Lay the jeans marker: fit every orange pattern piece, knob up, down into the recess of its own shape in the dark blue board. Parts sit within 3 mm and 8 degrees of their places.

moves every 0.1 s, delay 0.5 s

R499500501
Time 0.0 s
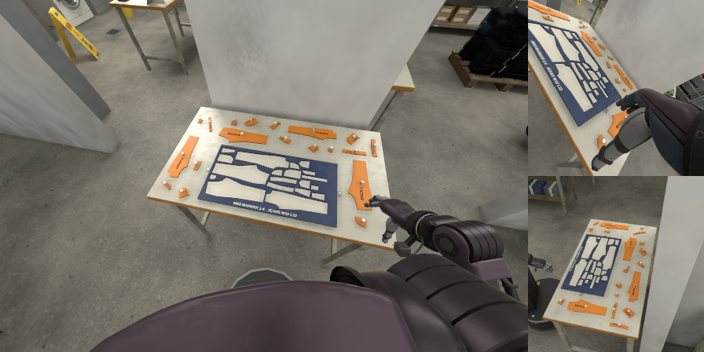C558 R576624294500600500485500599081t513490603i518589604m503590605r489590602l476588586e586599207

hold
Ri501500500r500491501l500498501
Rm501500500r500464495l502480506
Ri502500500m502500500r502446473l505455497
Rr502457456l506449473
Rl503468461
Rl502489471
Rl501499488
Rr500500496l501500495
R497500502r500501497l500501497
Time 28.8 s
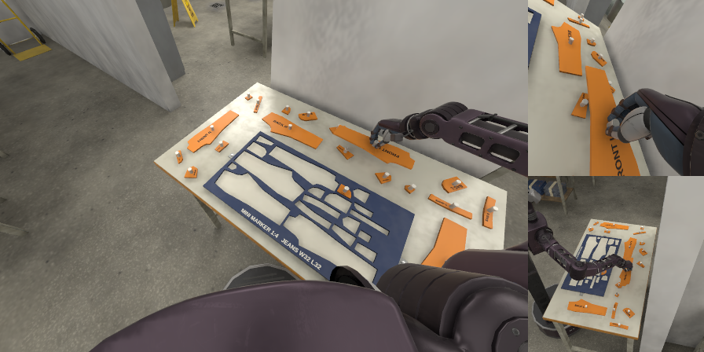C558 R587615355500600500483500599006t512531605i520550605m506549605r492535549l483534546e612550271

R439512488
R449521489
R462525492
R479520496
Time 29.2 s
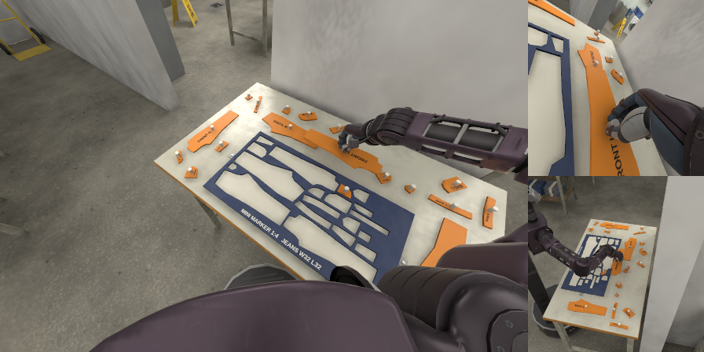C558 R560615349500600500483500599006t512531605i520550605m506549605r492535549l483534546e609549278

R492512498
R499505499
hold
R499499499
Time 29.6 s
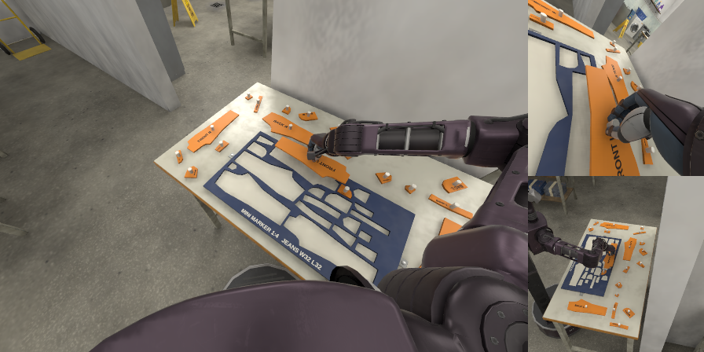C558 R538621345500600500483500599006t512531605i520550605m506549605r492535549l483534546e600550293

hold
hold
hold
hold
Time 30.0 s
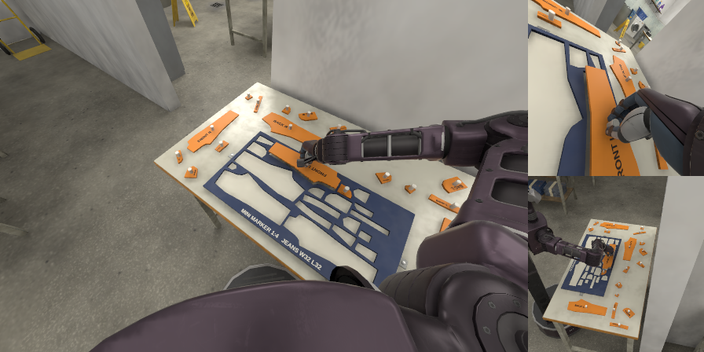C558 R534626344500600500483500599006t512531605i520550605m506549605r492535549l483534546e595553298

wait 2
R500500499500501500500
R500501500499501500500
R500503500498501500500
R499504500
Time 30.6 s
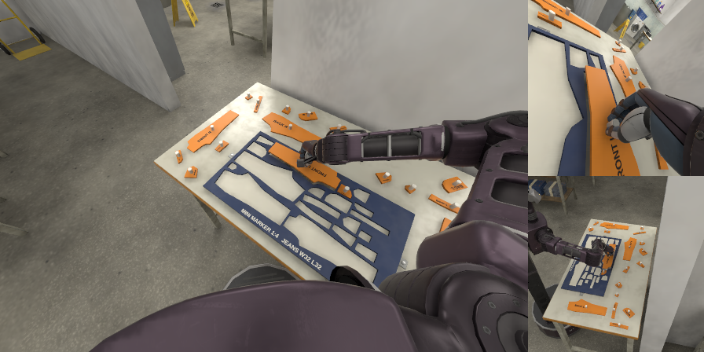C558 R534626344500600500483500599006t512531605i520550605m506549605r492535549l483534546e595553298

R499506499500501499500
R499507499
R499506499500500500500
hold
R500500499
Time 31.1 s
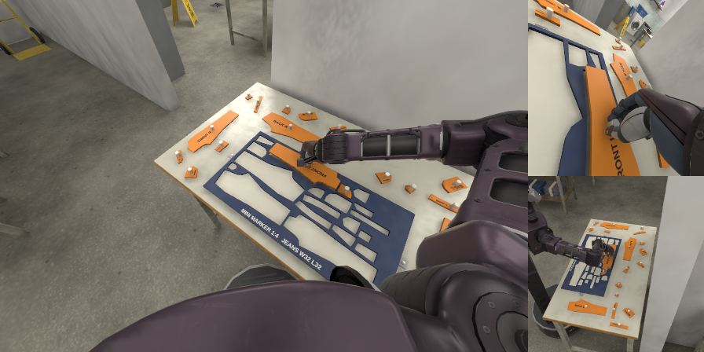C558 R534627344500600498484502599006t512531605i520550605m506549605r492535549l483534546e595554298

hold
hold
hold
hold
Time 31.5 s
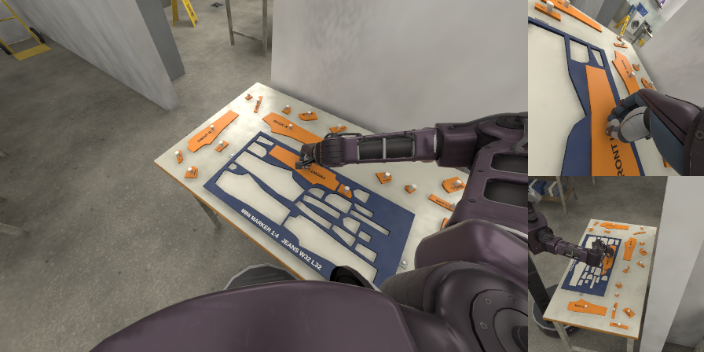C558 R534630344500600498485502599006t512531605i520550605m506549605r492535549l483534546e594555299

Rt500503499i500498499m500499499
R499498500t500499500i500499500m500499500
Rt500498500i500502500m500502500
R499496499t500496500i500505500m500504500
R499490499t500491500i500509500m500509500r500500501l500500501e500493500
R499484500501501500500i500506500m500506500r500498502l500499502
R499478503501502500500t500495499i500502500r500498503l500499503
R497475509501504500500r500498503l500499503
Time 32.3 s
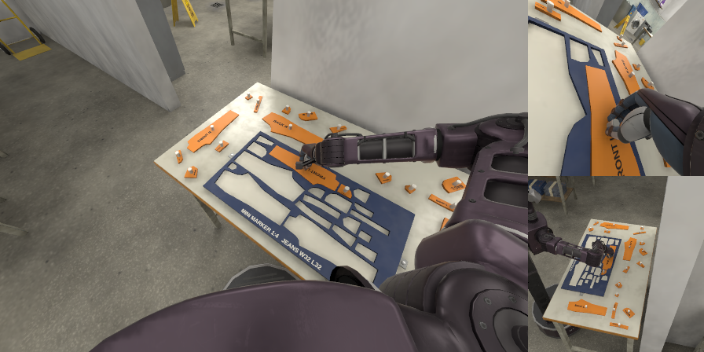C558 R534630344500600498485502599007t512530605i520550605m506550605r492535549l483534546e595555299

R495483525500510499500r500500502
R492493540500515499500e474495524
R490499550500519500500r500500501l500500501e465499530
R489499555501522500500r500500501e460500531
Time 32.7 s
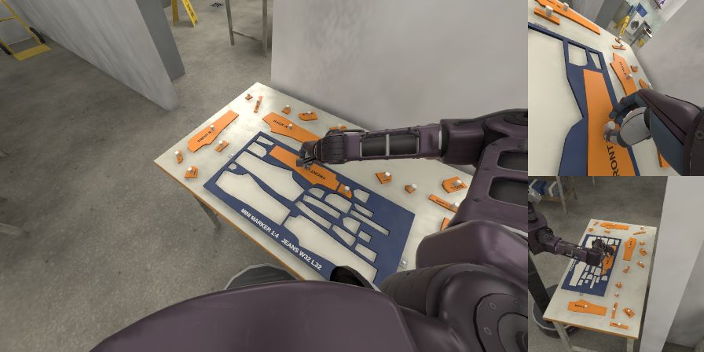C558 R534626344500600498485502599022t512523605i520557605m506557605r492534551l482534547e595553299

R489500557501523499500
R489501557502522499500r500501501
R489506553502521500500
R491512546501519500500
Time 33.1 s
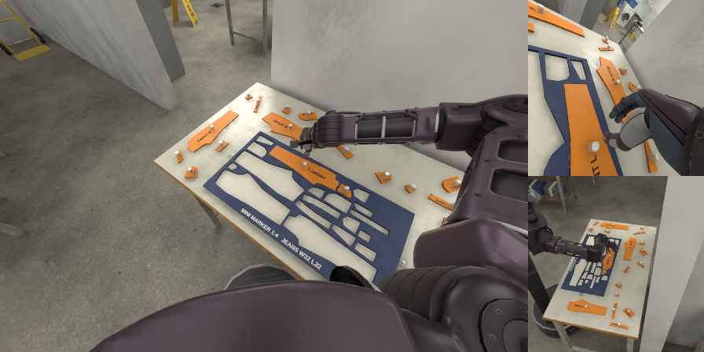C558 R533620354500600499498501600023t512522604i520557605m506557605r492533553l482533549e590550304

R494513531501513499500
R497511517501507499500
R499506506
hold
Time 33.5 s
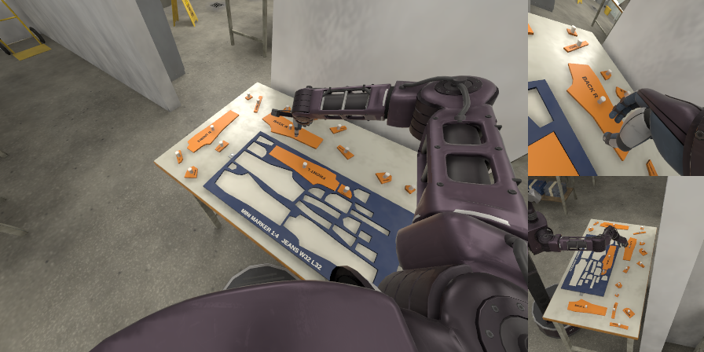C558 R528620377500600499529501596023t512521604i520556605m506557605r492533555l482533550e571551315

R500500499501500500500
hold
hold
R499499499
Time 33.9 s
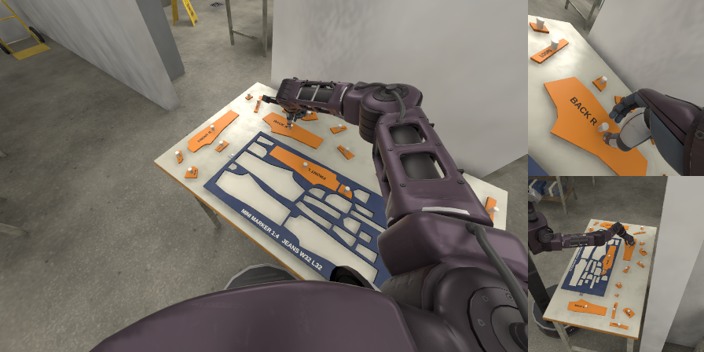C558 R526625391500600499548501588023t512521604i520556605m506557605r492534555l482533550e555558320

hold
hold
R499504499t500504500i500496500m499495500
R499509499
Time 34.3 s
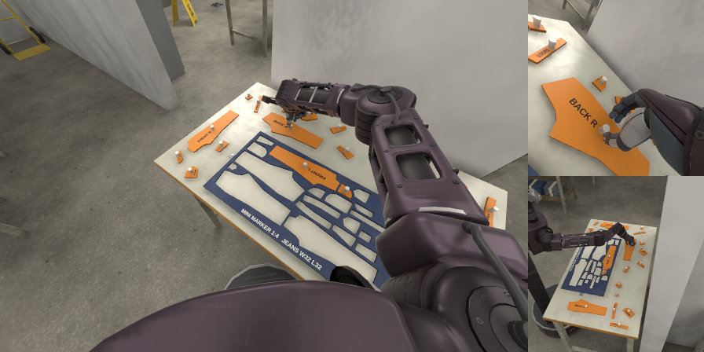C558 R526625392500600500548500588023t512521604i520556605m506557605r492534555l482533550e554559320

R499512499i500496500m500495500
R499512499t500503500i500496500m500495500e495504500
R499509498t500503500i500496500m500495500
R499505499i500496500m500495500
Rt500503500i500496500m500495500
Rt500503500i500496500m500501500
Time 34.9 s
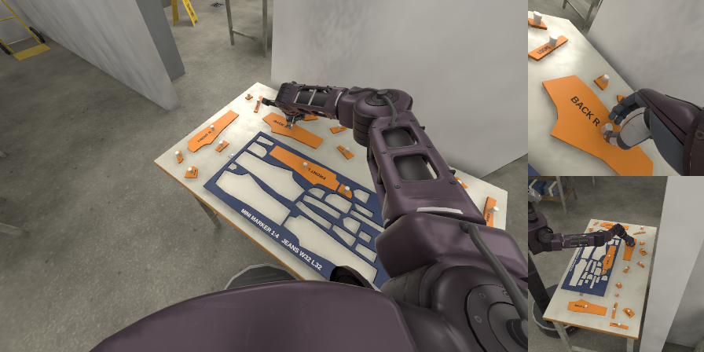C558 R525628392500600500548500588016t512525604i520553605m505553605r492534555l482533550e553560320

Rt500499500i500495500m500501500
Rt500501500i500499500m500498499
Rt501505499i499498499m500495499r499500499l500500499
Ri499500499m500496499r499500498l500500498
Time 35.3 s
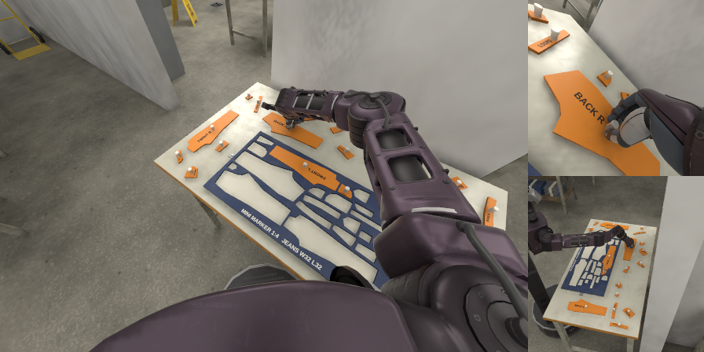C558 R525631392500600500548500588008t512528604i520548605m505547605r492534555l482533550e552562320

Ri499499499r500500497
Ri500498499l501500498
Rl501499500
Rl501499500
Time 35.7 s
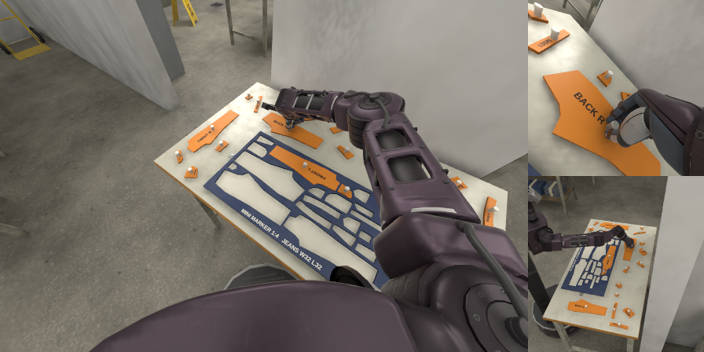C558 R525631392500600500548500588007t512527604i520546606m505547605r492534555l482533550e552562320

hold
hold
hold
hold
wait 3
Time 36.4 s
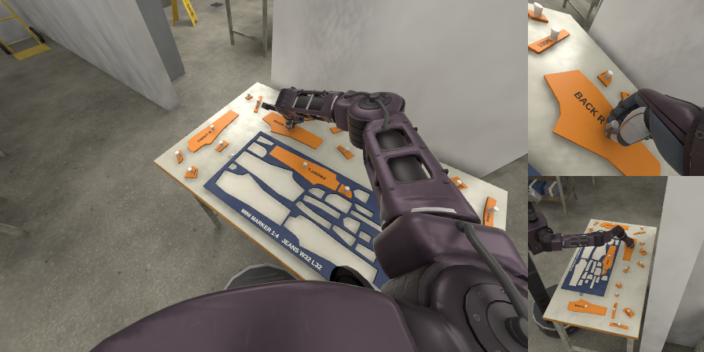C558 R525631392500600500548500588006t513528604i520546605m505547605r492534552l483532548e552562320

hold
R500492499
R499483498500499500500
R498471495500493500500
R496464491500487500500
R495467486500480500500
R493475483500474500500
R492486481500471500500e528487491
R492495481500470500500e524491491
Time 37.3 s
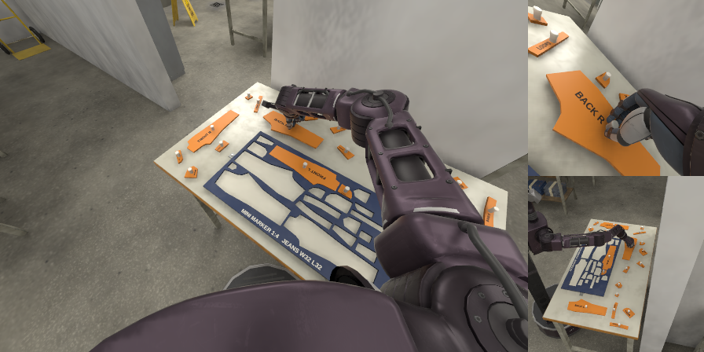C558 R526629392500600500548500588006t513528605i520546605m505547606r492534552l483532548e553560320

R492499481500470500500
R492499481499470500500
R492499481499471500500
R492499481500470501500
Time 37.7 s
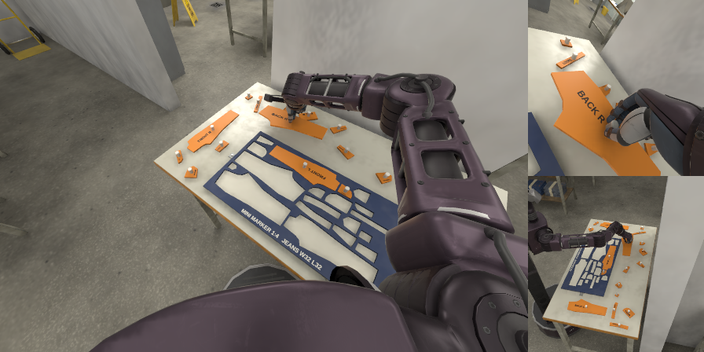C558 R524616387500600500522500597006t513528605i520547605m505547606r492534552l483532548e565552318

R492499481500470501500
R492499481500470500500
R492499481500470500500
R492499481500470500500
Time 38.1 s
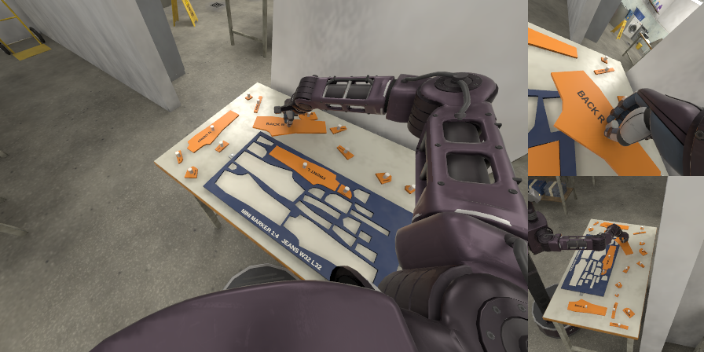C558 R521615379501600500479500598006t513528605i520546605m505547606r492534552l483532548e574550314

R492499481500470500500
R492499481500470500500
R492499481500470500500
R492499481500469500500e497510501
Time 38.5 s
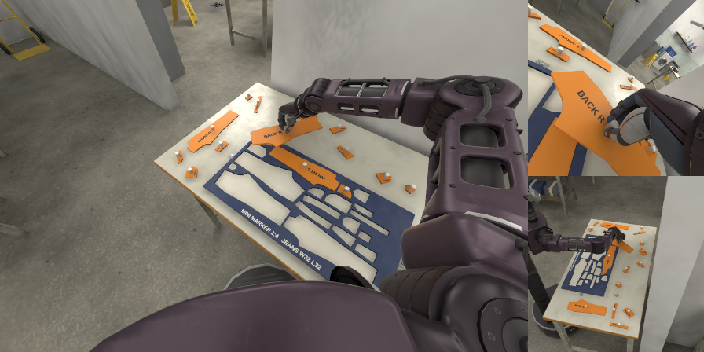C558 R517615372500600500440500580006t513528605i520546605m505547606r492534552l483532548e579549311

R492499481500469500500e494508503
R492499481500470500500e493508504
R492499481500470500500e491507505
R492499481500470499500e488506506
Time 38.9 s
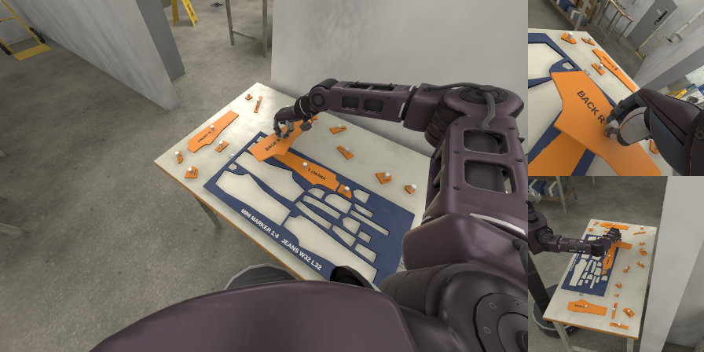C558 R515615364500600500412500548006t513528605i520546605m505547606r492534552l483532548e581553310

R492498481500470500500e487503507
R492499481500470500500
R492499482500470500500
R492500482500471500500
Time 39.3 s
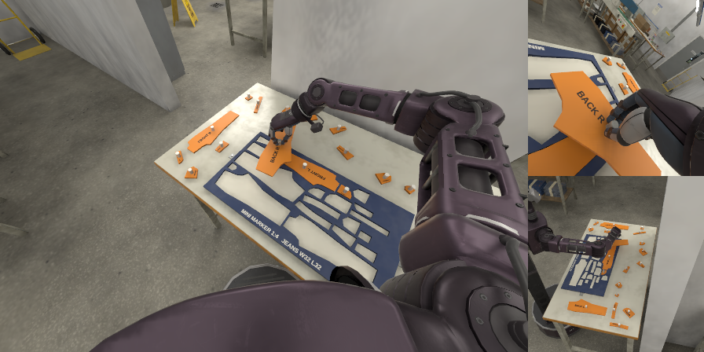C558 R512615357499600500400499506006t513528605i520546605m505547606r492534552l483532548e579556311

R492505481500470500500e480496509
R492510481500470500500e477489510
R493518482500472499500e475491510
R494523484500476499500e478498507
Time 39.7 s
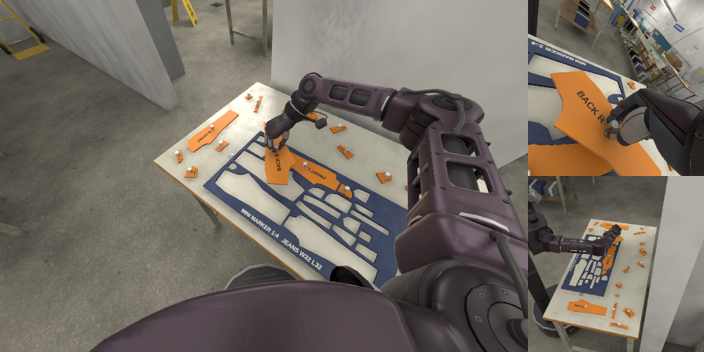C558 R509615349499600500407499463006t513528605i520547605m505547606r492534552l483532548e574558313

R496519489500484500500e482501506
R497511494501491500500e490500503
R498505497501496500500e496501501
Re499499500
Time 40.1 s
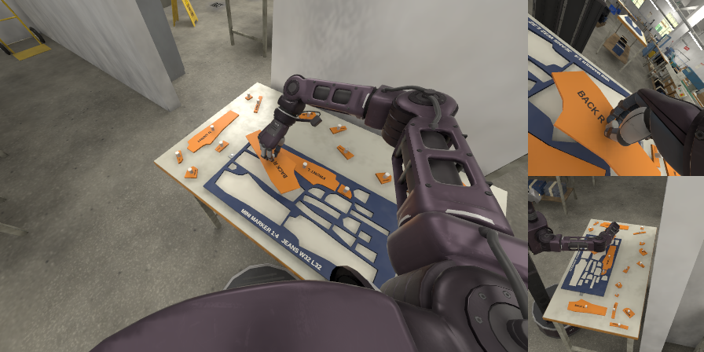C558 R506618342499600500431499427006t513528605i520546605m505547606r492534552l483532548e566557317

hold
hold
hold
hold
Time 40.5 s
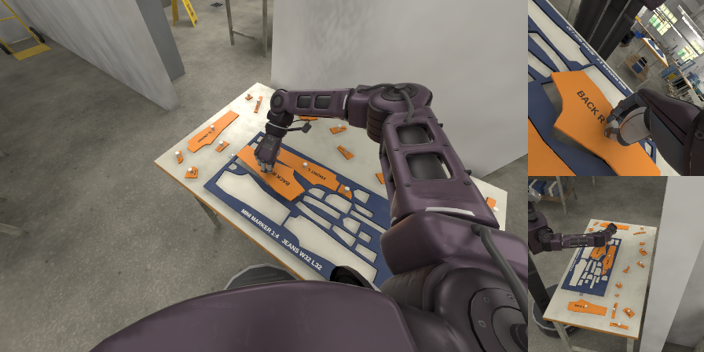C558 R504626337500600500452500412006t513528605i520546605m505547606r492534552l483532548e558557319

hold
hold
hold
R500500499499496500500
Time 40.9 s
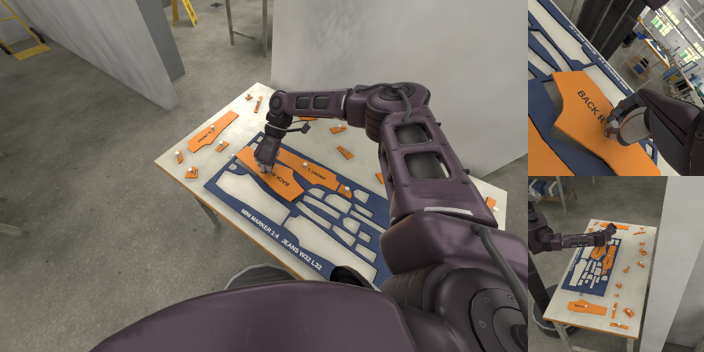C558 R504626337500600500453500412006t513528605i520546605m505547606r492534552l483532548e558557319

R500501499498493501500e492501502
R499502499499494501500
R500503500500496501500e494499502
R500506499e494500502
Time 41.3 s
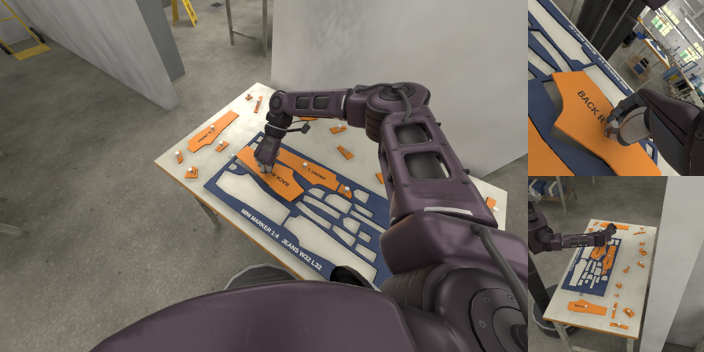C558 R504626337500600500453500412006t513528605i520546605m505547606r492534552l483532548e558557319

R500507499500499500500e496504501
R499505499e498504500
R499502499
R499500499
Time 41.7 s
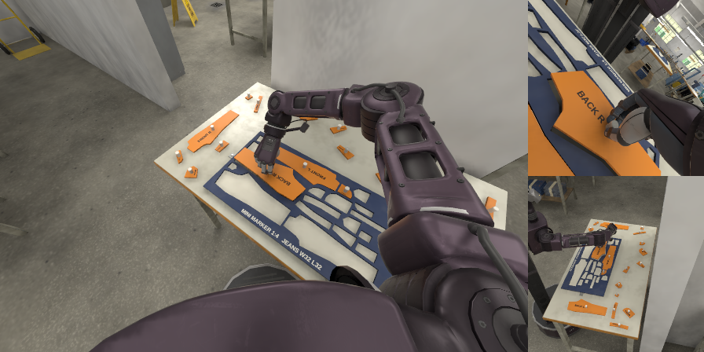C558 R504627337499600498459498409006t513528605i520546605m505547606r492534552l483532548e556557320

hold
hold
hold
hold
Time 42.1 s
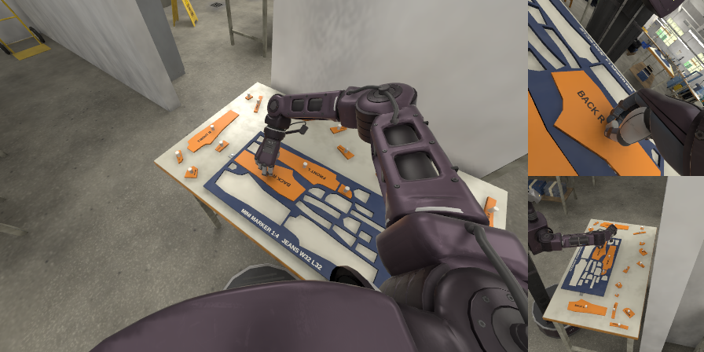C558 R504629337498600498461497408006t513528605i520546605m505547606r492534552l483532548e554558320

Rt500502500i500499500m500499500
Rt501500500i500499500m500499500
R500498499t500498500i500502500m500502500
R499496499t500496500i500504500m500504500
R495490499500503500500t499492500i500510500m500511500r500500501
R487483500500507499500m500509500r500500502l500500501
R471477500501517499500t499497499m500506499
R454474500501527499500r500500502e491484503
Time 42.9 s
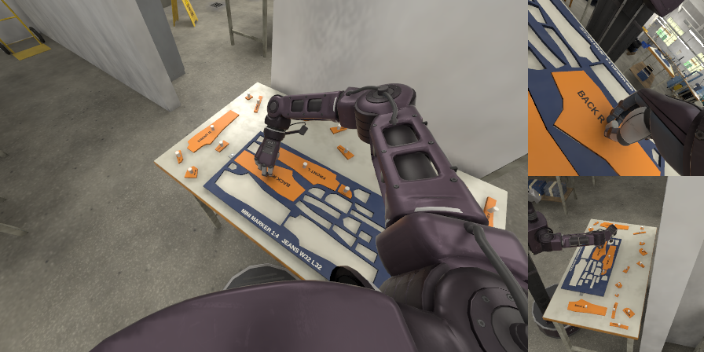C558 R504630337498600498461497408007t513528605i521547605m505547606r492534552l483532548e554558320

R443482501500535499500t500502500i499501500l500501501e485486503
R438492502500538499500t500501500e479492503
R436499502501539500500e475496503
R434500501501540500500e469492502
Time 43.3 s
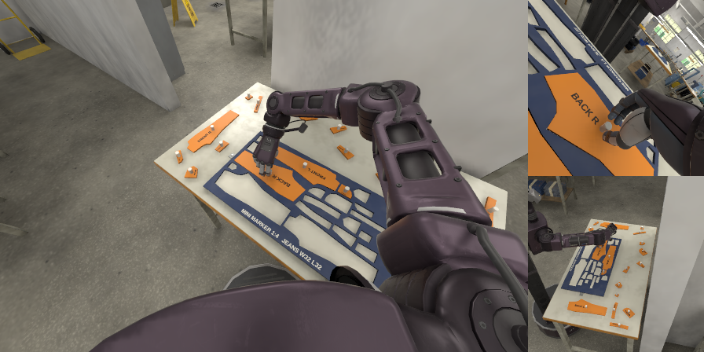C558 R502626337499600498457498410022t513521605i521555605m505556606r492534553l483532548e554556320

R434500501501541500500e462491501
R436501502501540500500e454488498
R439509501501537501500e445489494
R445515500501533501500e441491489
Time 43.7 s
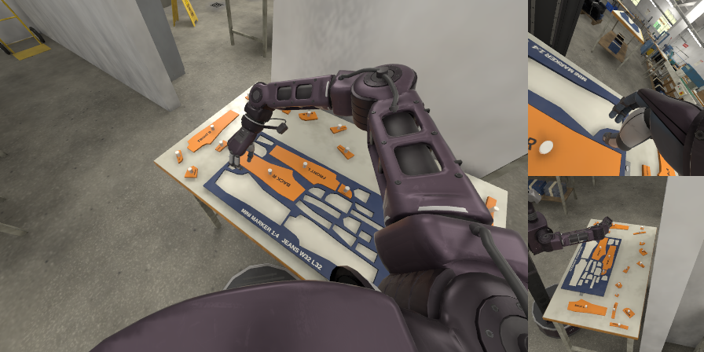C558 R481619338500600499422500438023t513521604i520557605m505557605r492534555l482532550e548550321

R461514500502523501500e455496489
R478511500502513501500e475501492
R491506500
hold
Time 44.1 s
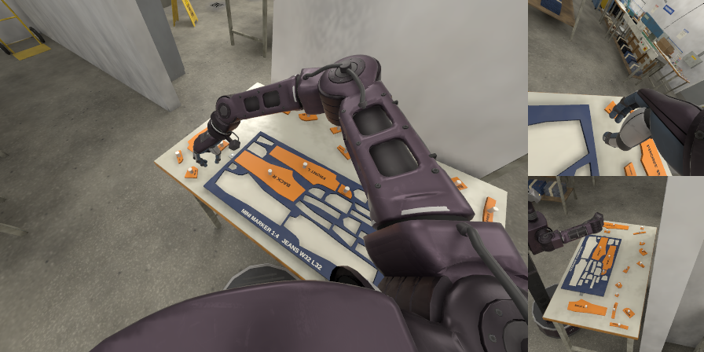C558 R455619339501600499400501491023t513522604i520557605m505557605r492534555l482533550e533547322

hold
hold
R500500499500501500500
hold
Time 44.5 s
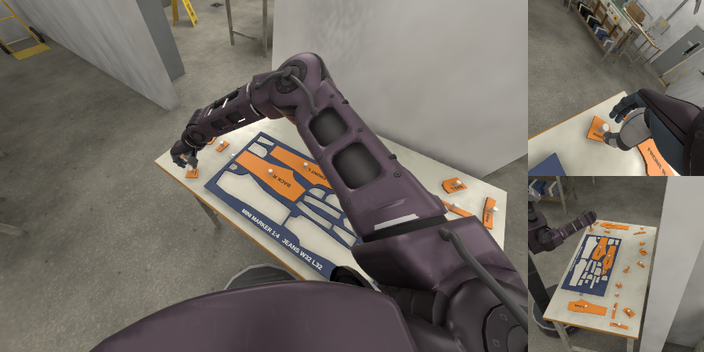C558 R438625339500600500403500525023t513522604i520557605m505557605r492534555l482533550e515546318

hold
hold
hold
R500500499
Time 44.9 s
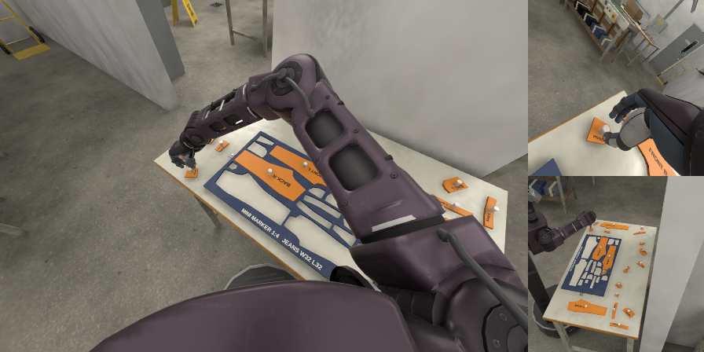C558 R437625339500600500403500526023t513522604i520557605m505557605r492534555l482533550e514546317

R501500499
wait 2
R500500499
hold
R500503499t500504500i500495500m500496500
R500507499
R499511499t500504500i500495500m500496500e501513501
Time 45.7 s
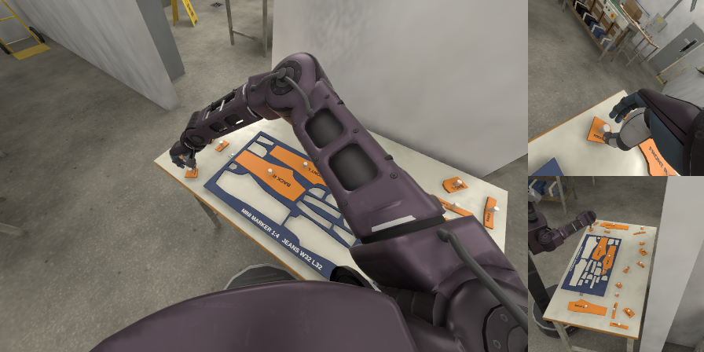C558 R438625339500600500404500527023t513522604i520557605m505557605r492534555l482533550e514545317

R499513499t500504500i500495500m500495500e502515500
R500511499i500495500e502515501
R500507499t500504500i500495500m500495500
R500503500t500504500i500494500m500495500
R500501500t500504500i500494500m500495500
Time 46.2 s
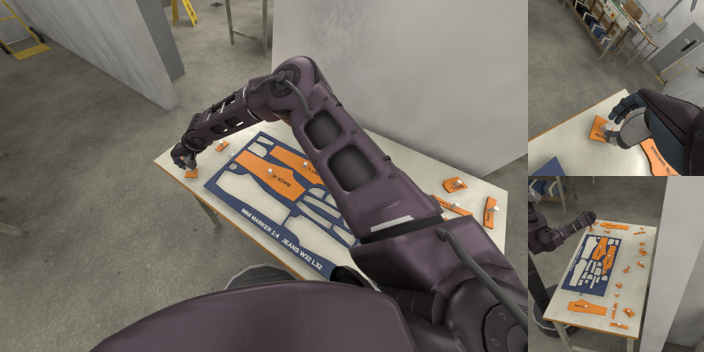C558 R438627339500600500404500527016t513525604i520553605m505554605r492534555l482533550e514547317

Rt500503499i500498499m500499499
Rt500505498r500500499l500500499
Rr500500498l500500498
hold
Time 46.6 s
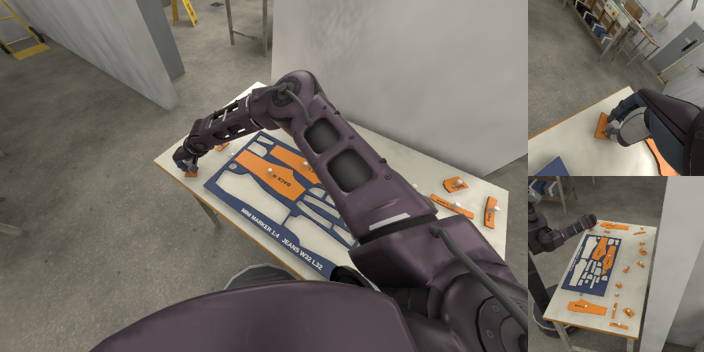C558 R438631339500600500404500527008t513528604i520548606m505549605r492534555l482533550e515552318

Rt501503499i499498499m500498499r500500498l500500498
hold
hold
Rr499501499l501500500
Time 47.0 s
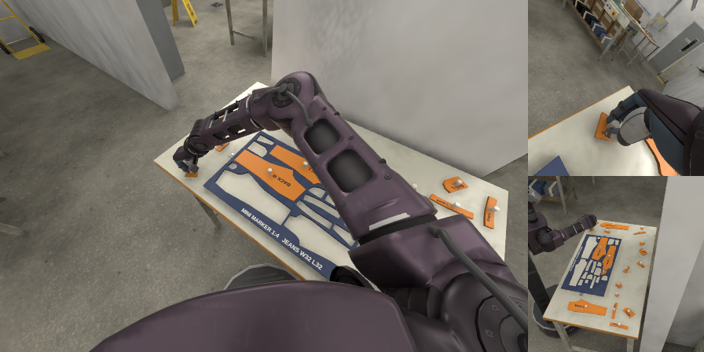C558 R438631339500600500404500527006t513529604i520547606m506549605r492534554l482533549e515552318

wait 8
R500492498e505497501
R503483497500499500500e512495504
R514473494500497500500e526491508
R527467489500494500500e543489510
R543468484500491500500
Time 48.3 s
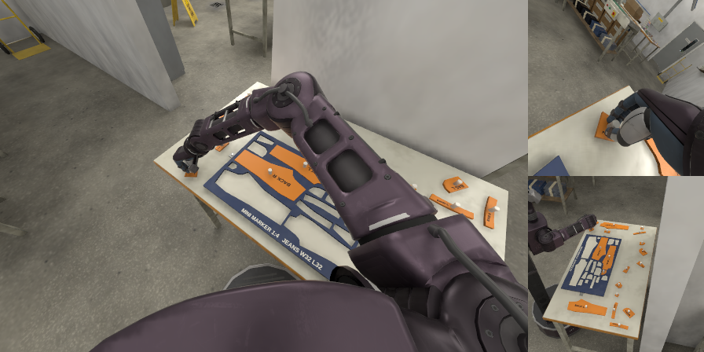C558 R438631339500600500404500527006t513529604i520547605m506549605r491534552l483533547e515552318

R556477479500488500500
R563487476500486500500
R563495475499485500500e563493494
R563500475499485499500
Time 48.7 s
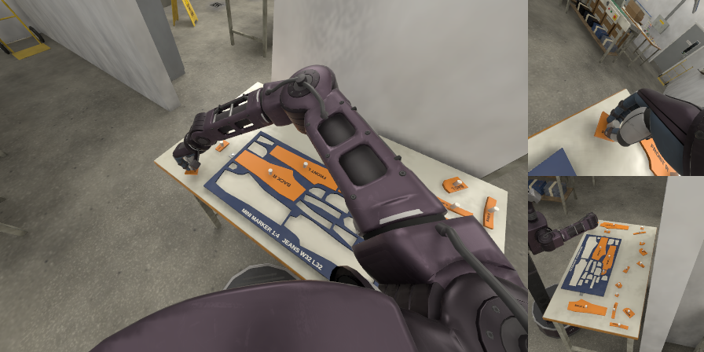C558 R442624338500600500403500524006t513529604i520547605m506549605r491534552l483533547e520551319

R563500474499486499500
R563500474499486499500
R563500474499486499500e560507473
R564500475499485499500e558507467
